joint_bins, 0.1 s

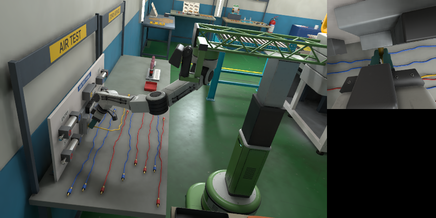R joints -58 80 102 86 -64 -54 -38, 915 112 108, 46 0 -89, 1 -100 0, 14. Torso joints 522. Base. Camera 546 1331 953, -2 -87 -49, -99 -4 12

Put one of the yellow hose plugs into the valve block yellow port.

127 129 129 131 128 128 126 0 128 128 128 128
